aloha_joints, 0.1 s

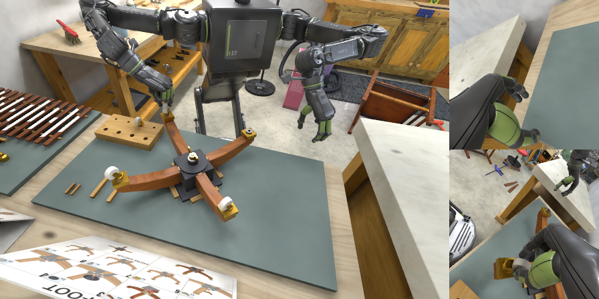R joints 75 108 -75 126 130 -67 -65, 268 -343 954, 3 5 -100, 27 96 6, 9, tips 15 30 125, 16 63 126, 7 45 63, -10 43 56, -22 42 51. L joints 96 32 -95 111 57 -89 95, 501 101 943, 0 0 -100, -97 -26 0, 56, tips 15 -12 125, 24 -82 125, 7 -83 125, -10 -40 66, -21 -39 59. Torso joints 369. Base. Camera 922 -345 1385, -65 24 -72, 28 96 7
[1.676, 0.564, -1.655, 1.939, 0.999, -1.561, 1.651, 0.58, 0.015, -0.012, 0.125, 0.024, -0.082, 0.125, 0.007, -0.083, 0.125, -0.010, -0.040, 0.066, -0.021, -0.039, 0.059, 1.307, 1.892, -1.308, 2.192, 2.262, -1.165, -1.131, 0.09, 0.015, 0.030, 0.125, 0.016, 0.063, 0.126, 0.007, 0.045, 0.063, -0.010, 0.043, 0.056, -0.022, 0.042, 0.051, 0.369, 0.000, 0.000, 0.000]

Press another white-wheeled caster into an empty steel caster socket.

[1.676, 0.563, -1.656, 1.939, 0.999, -1.562, 1.651, 0.58, 0.015, -0.012, 0.125, 0.024, -0.083, 0.125, 0.007, -0.083, 0.125, -0.010, -0.040, 0.066, -0.022, -0.039, 0.059, 1.342, 1.922, -1.208, 2.171, 2.315, -1.279, -1.076, 0.17, 0.015, 0.023, 0.125, 0.016, 0.070, 0.126, 0.007, 0.045, 0.065, -0.010, 0.043, 0.056, -0.021, 0.041, 0.051, 0.369, 0.000, 0.000, 0.000]
